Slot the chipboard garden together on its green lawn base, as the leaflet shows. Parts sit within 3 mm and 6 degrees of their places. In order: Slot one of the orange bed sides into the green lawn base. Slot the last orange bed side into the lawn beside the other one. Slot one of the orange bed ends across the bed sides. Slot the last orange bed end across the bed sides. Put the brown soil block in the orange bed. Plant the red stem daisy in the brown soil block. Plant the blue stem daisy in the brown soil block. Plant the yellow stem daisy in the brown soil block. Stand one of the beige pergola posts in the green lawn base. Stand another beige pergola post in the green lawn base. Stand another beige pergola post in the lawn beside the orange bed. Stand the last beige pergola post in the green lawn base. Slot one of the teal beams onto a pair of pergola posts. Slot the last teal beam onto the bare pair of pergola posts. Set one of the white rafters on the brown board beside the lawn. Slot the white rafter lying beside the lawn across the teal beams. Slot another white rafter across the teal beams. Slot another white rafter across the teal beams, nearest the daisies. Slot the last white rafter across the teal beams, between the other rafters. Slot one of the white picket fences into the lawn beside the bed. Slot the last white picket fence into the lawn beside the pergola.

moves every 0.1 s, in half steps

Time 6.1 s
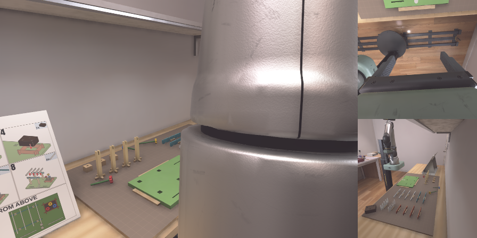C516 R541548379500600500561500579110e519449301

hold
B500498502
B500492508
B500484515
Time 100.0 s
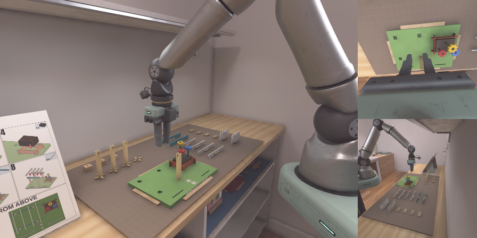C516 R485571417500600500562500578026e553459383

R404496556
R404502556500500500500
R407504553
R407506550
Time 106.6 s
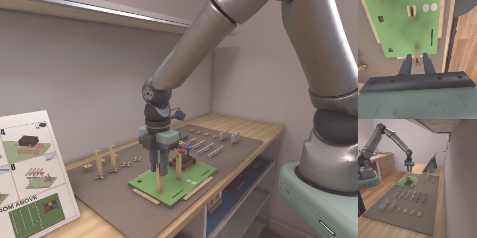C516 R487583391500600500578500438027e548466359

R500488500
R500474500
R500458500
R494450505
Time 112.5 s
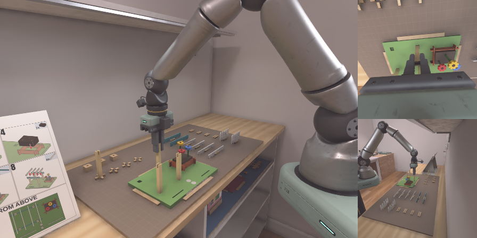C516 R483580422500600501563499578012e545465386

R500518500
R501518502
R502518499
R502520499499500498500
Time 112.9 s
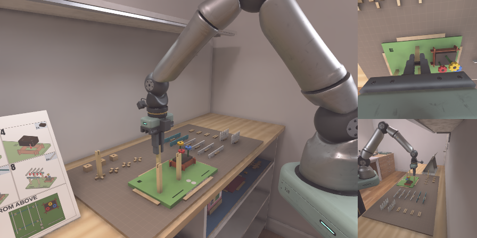C516 R483582422500600501563500578012e544466387

hold
hold
R500500500500500500500
hold
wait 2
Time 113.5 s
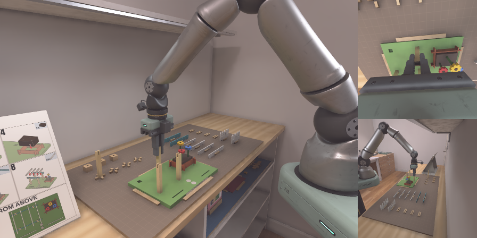C516 R483583422500600500563500578012e543466387

R500500500500500500514
hold
hold
R500492500
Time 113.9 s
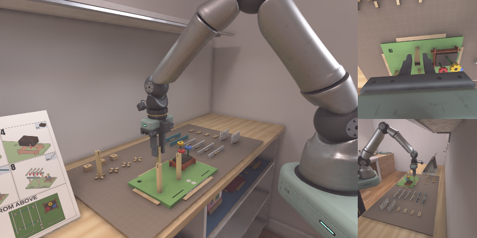C516 R483583422500600500563500578026e543466387

R502482499
R502464499
R499448498
R480454498
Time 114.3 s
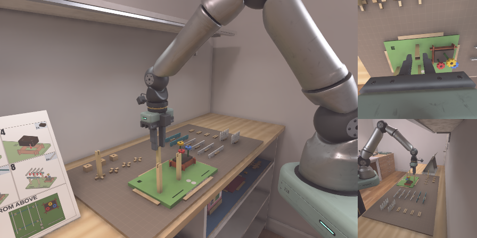C516 R483576422500600500563500578026e547463386

R459472494
R430488489
R408494486
R395500483
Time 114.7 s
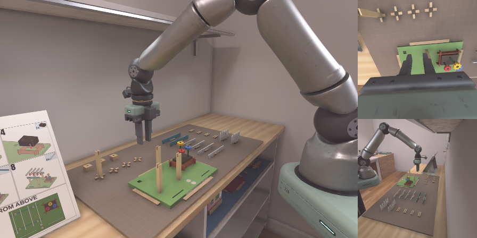C516 R469571420500600500563500578026e540468386

R392500483
R392502483
R395504483
R409504485
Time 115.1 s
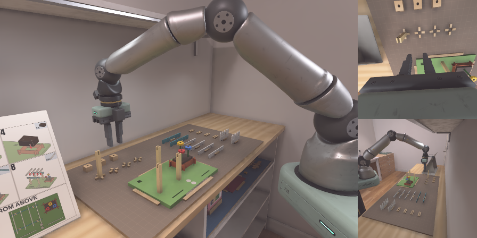C516 R446572416501600500563499578026e526484386

R427506489
R452508494
R475510497
R492508499
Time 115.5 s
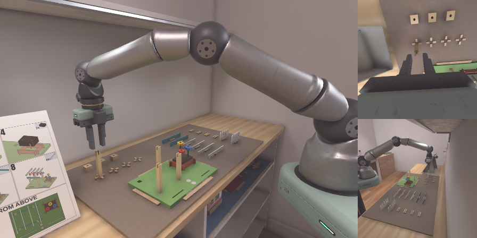C516 R434573414500600500563500578026e519495388

R497504500
hold
hold
R501522502
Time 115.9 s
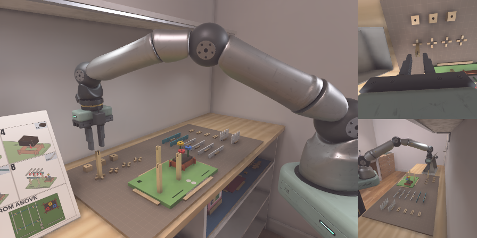C516 R434574414500600500563500578026e518496388

R501544502
R500548500
R500536500
R500520500
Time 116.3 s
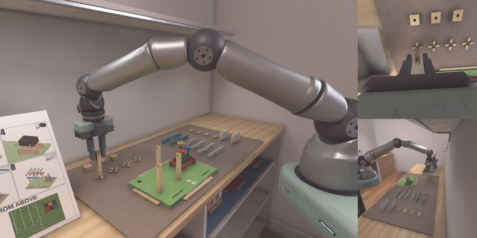C516 R434584415500600500563500578026e517499388

R500508500500500500474
hold
hold
hold
R500498500
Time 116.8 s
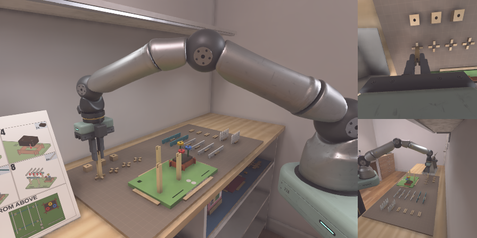C516 R434584415500600500563500578012e517499388

R500484500
R500470500
R502460499499502498500
R506458498499508498500
